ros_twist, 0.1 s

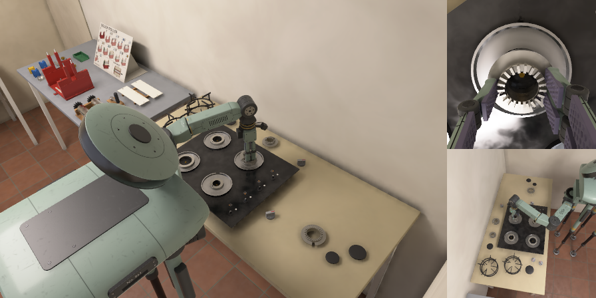R 710 189 921, 0 1 -100, -49 -87 0, 50. Base. Camera -92 -636 1972, 47 58 -66, 73 -68 -8

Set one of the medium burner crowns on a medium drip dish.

twist: {linear: {x: 0.000, y: 0.000, z: -0.026}, angular: {x: 0.00, y: 0.00, z: 0.00}}
gripper: {position: 0.039}
cmd_vel: {linear: {x: 0.000, y: 0.000}, angular: {z: 0.00}}
